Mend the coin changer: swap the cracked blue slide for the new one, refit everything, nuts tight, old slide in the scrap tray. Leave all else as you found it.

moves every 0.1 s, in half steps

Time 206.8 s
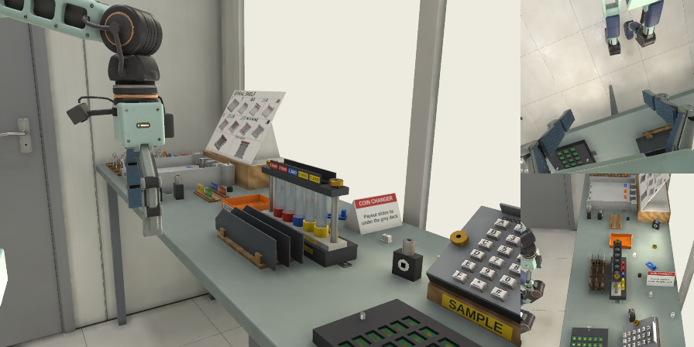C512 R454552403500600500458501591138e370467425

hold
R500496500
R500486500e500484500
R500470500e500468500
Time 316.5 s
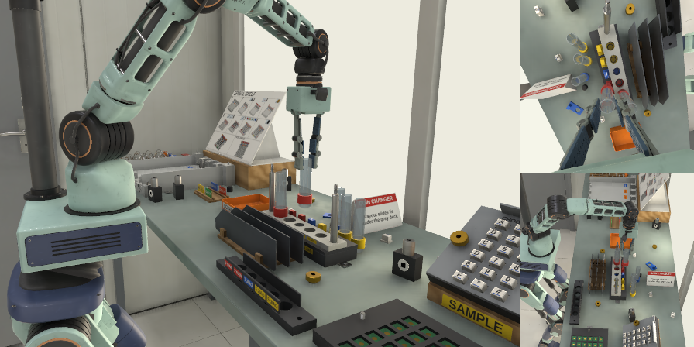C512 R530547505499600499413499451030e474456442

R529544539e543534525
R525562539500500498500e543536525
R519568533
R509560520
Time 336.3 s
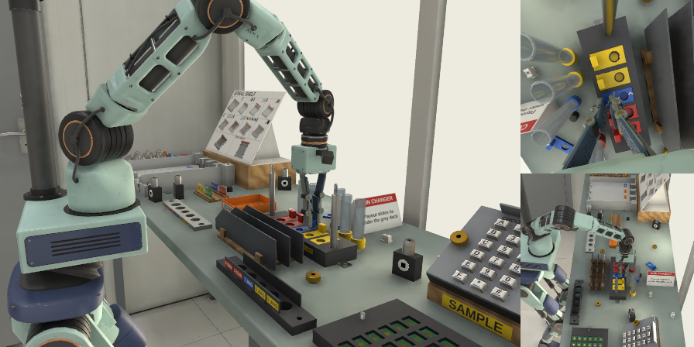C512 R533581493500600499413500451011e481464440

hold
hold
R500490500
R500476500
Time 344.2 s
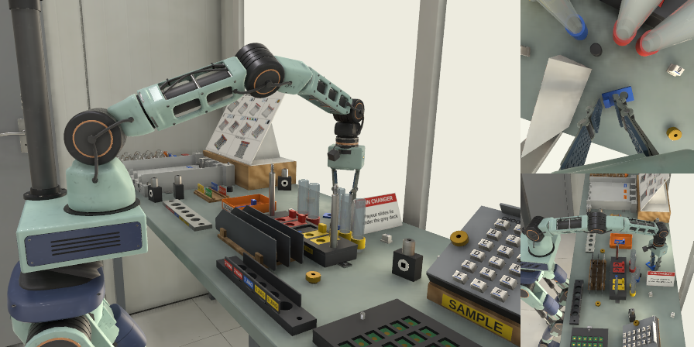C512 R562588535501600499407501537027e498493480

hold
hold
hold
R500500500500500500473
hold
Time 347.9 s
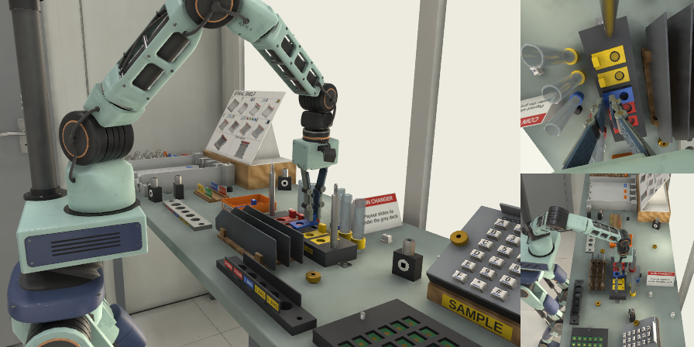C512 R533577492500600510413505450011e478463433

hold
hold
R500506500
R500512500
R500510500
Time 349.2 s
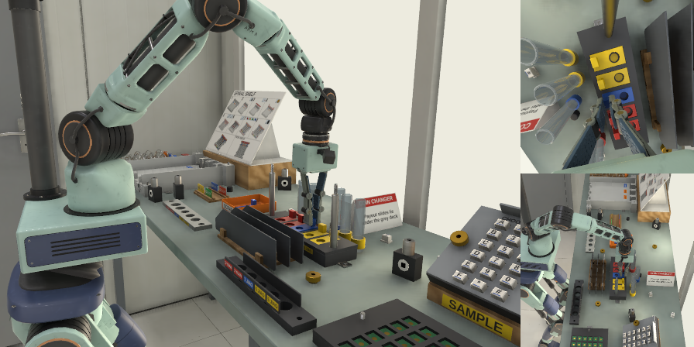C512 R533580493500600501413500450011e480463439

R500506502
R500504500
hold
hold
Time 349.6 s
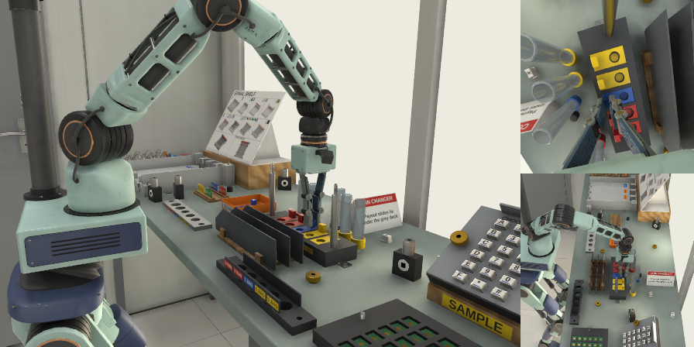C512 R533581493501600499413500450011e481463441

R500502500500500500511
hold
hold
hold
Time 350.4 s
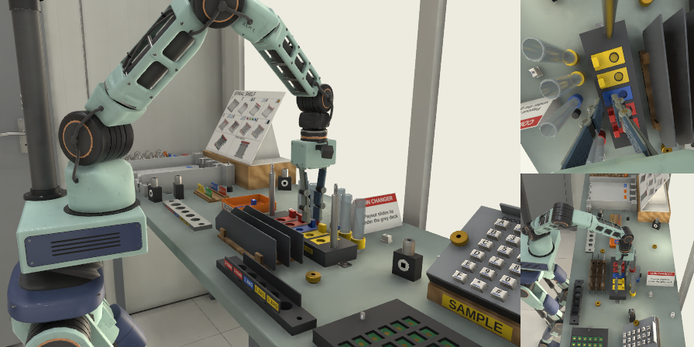C512 R533577493501600499413501450022e479462440

R494460504
R484450510
R468440517
R451432529
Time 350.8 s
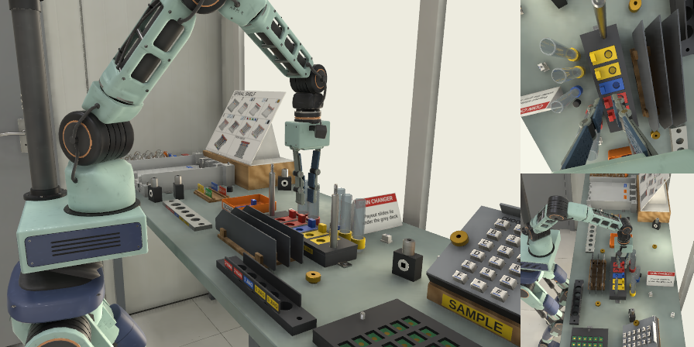C512 R528565496501600500413501450022e473456441

R443428532e448460511
R439426536e444460510
R439428534
R439430534
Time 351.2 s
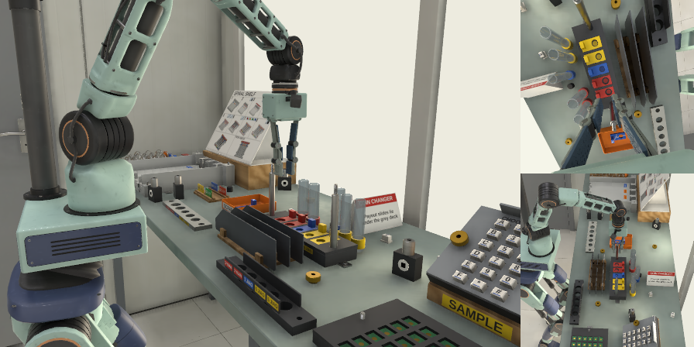C512 R514549504502600499413501451022e459447444

R445440530
R453456527
R459476525
R459492525
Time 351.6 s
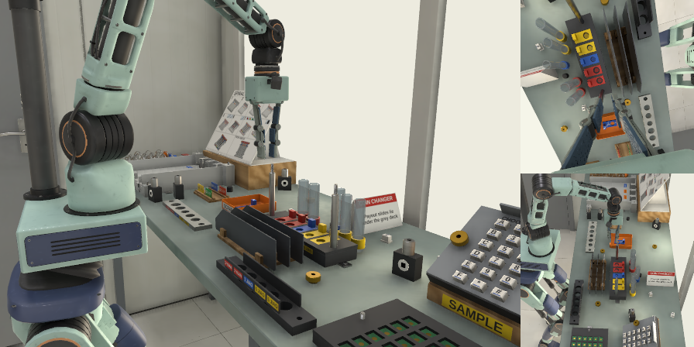C512 R504541510501600499413501450022e448441448

R453508527
R449522529
R441536534
R431546540
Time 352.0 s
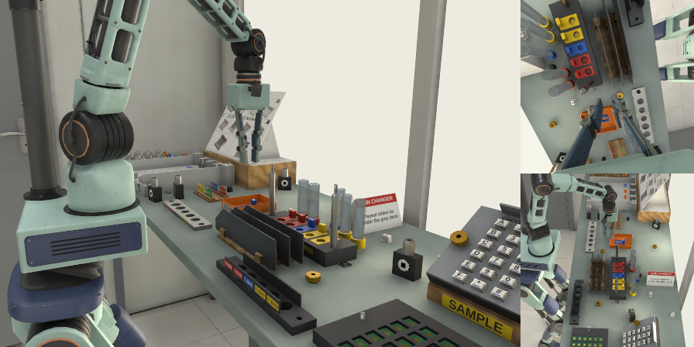C512 R492547517501600499413501451022e444440452

R425550544
R423550544
R425550544
R425550544
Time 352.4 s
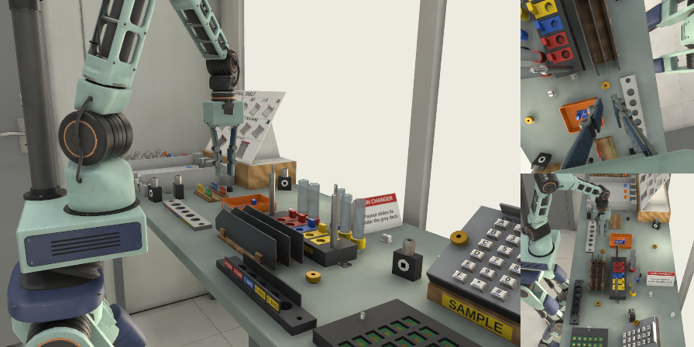C512 R475558527501600499413501450022e445440458

R425550544
R425550544
R425550544e535518545
R423550544
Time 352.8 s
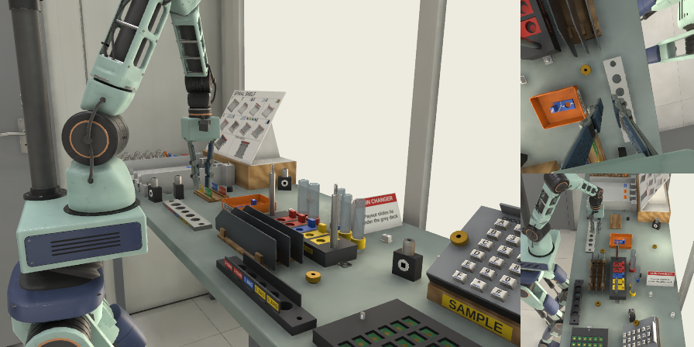C512 R458569537501600499413501450022e452443468

R423550544
R421550544
R425548544
R425548544
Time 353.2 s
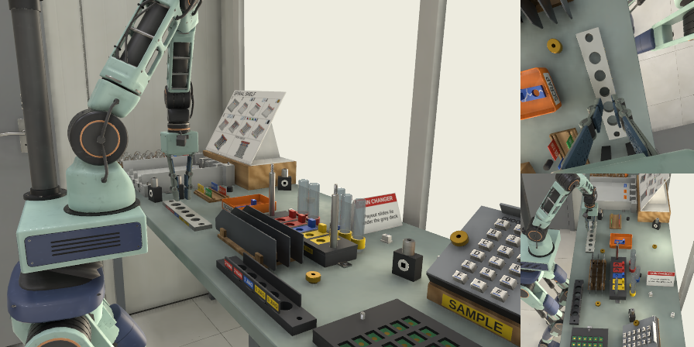C512 R441580546501600499413501450022e455448484

R443536532
R474516515
R496502502502500502500
hold
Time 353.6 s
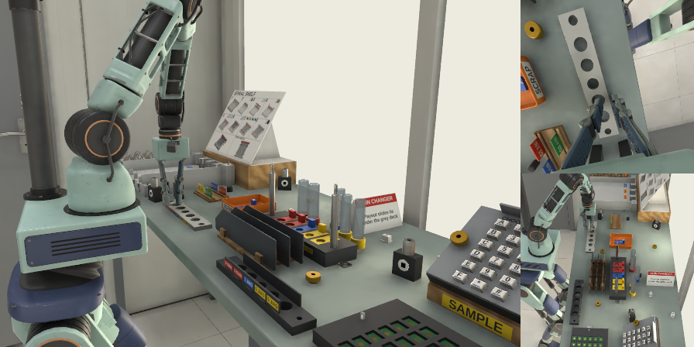C512 R435584549501600500413501451022e455451492

hold
R500514500
R500530500
R500530500500502500500
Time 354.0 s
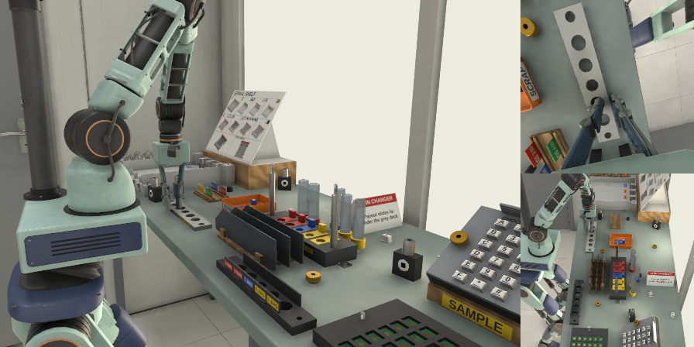C512 R435588550501600500413501451022e456453494

R502522500
R500510500
hold
hold
R500500500500500500478
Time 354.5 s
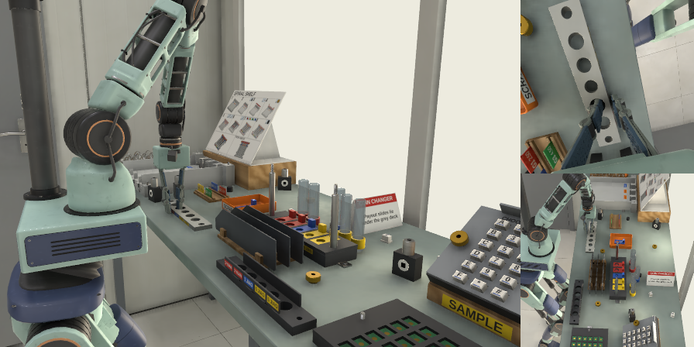C512 R436590550501600500413501451022e456454496

hold
hold
hold
hold
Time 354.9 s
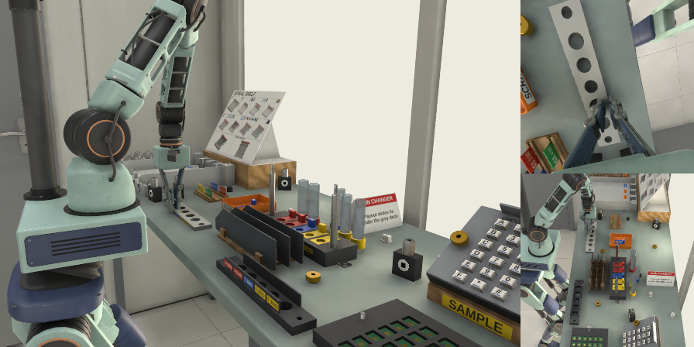C512 R436590550501600500413501451009e456454496

hold
R500496500
R500486500
R502470498
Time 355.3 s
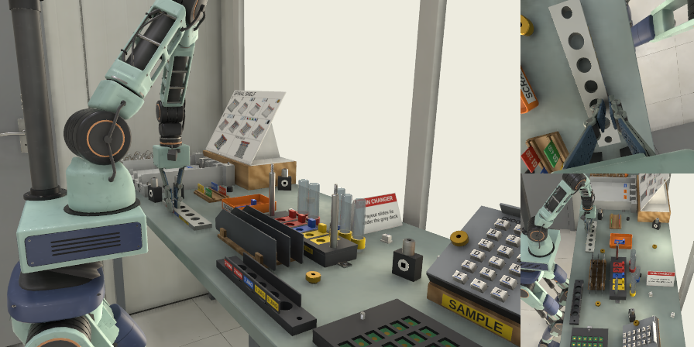C512 R435589550500600500413501451009e456453495

R510442494
R516418488e486466434
R524408483
R531412479
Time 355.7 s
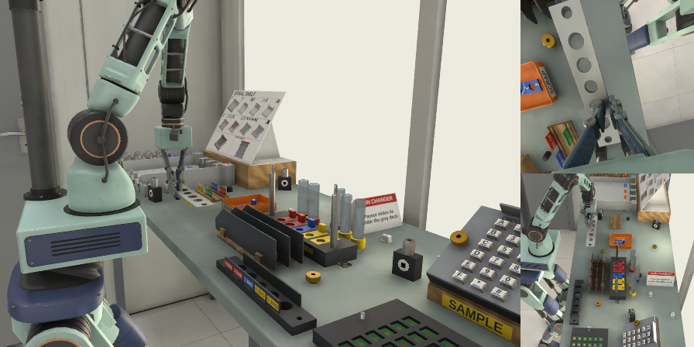C512 R439573547501600501413501451009e452446481

R541426473
R549444465
R563456458
R577462448
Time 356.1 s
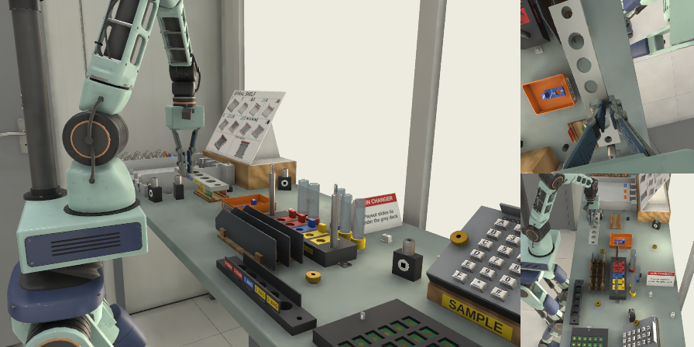C512 R450559540500600501413501451009e444440467

R582464442
R584466442e461488465
R586464442
R586464440
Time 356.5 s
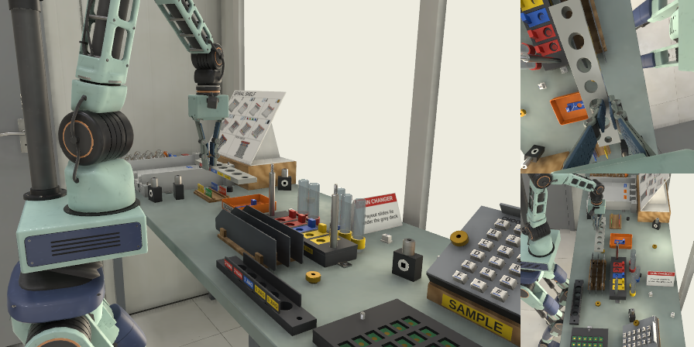C512 R468551527500600501413500451009e435437458

R584464442
R586464442
R586464442
R586466440
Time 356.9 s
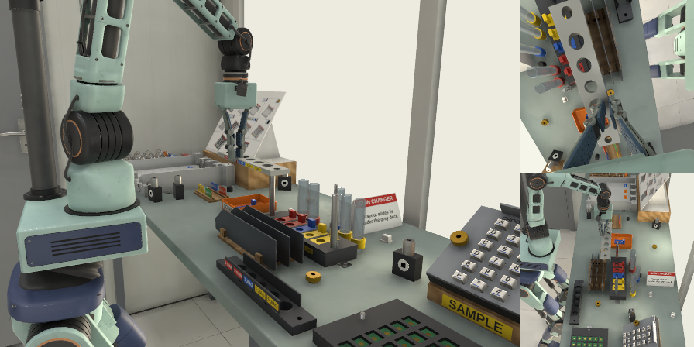C512 R487544514500600500413500451009e435437453

R586474440
R586484440
R584492444
R577500450498498498500
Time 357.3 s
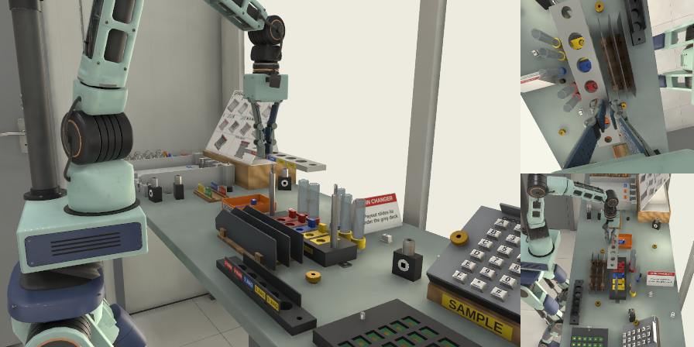C512 R505539501499600500413500451009e444440445

R559512462
R537520475
R518518489
R506514496
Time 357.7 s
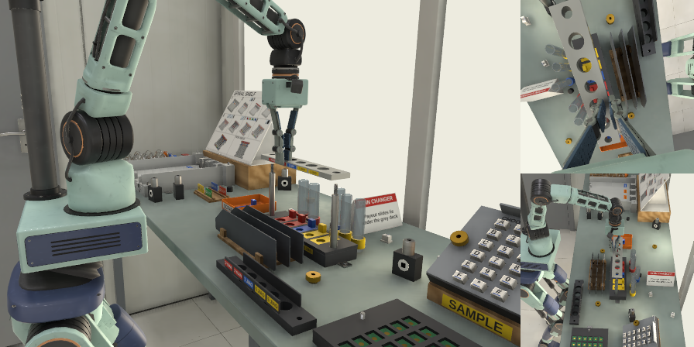C512 R515543495500600499413500450009e452444441

hold
R498502502
hold
hold
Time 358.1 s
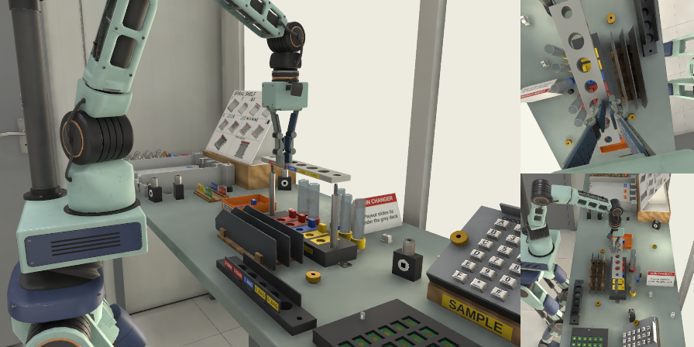C512 R515544495500600499413500450009e452444441

R500502500
R498508500
R498516500
R500524500
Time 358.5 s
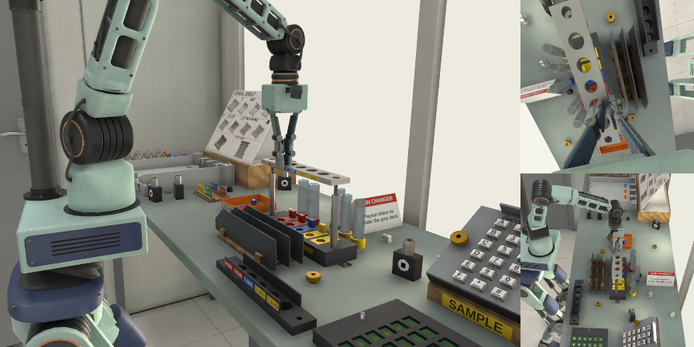C512 R515546495500600499413500450009e453444441

R502540500e522512491
R500554500
R500568500
R500578500
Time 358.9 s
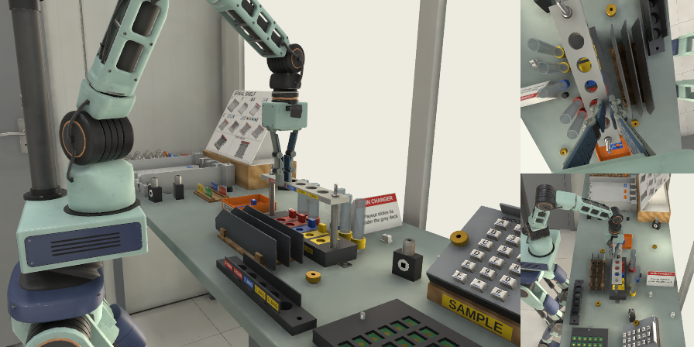C512 R515558495500600499413500450009e460448440

R500580500
R500576500
R498566500
R498554500
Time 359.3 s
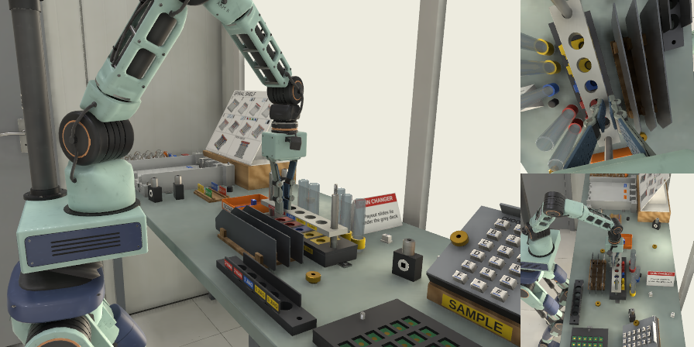C512 R515575495500600499413500450009e469453441

R500538500
R500526500
R500512500
R500502500
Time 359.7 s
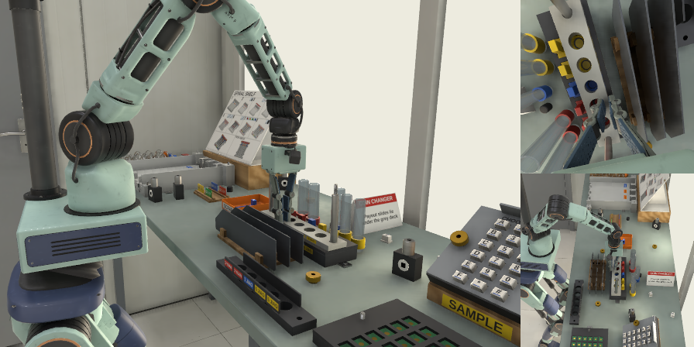C512 R515581495500600499413500450009e472456442

hold
hold
R500502500500500500515
hold
hold
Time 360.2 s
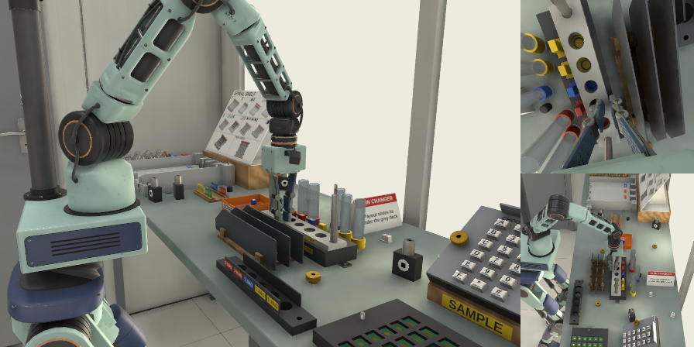C512 R515582495500600499413500450018e473456442

hold
hold
hold
R500494500
R500484500
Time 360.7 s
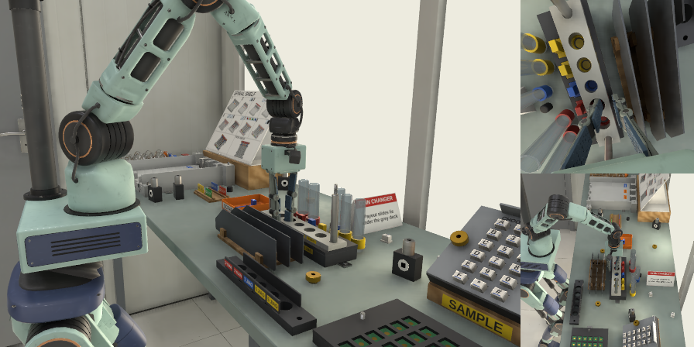C512 R515581495500600499413500450024e472456442

R500474500e486492490
R500466500
R504460504
R508454514
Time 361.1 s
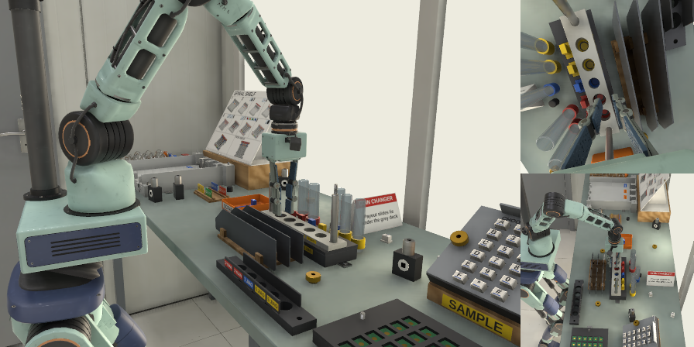C512 R515573496501600499413500450024e469453441

R515448528
R525442543
R529442553
R530444557
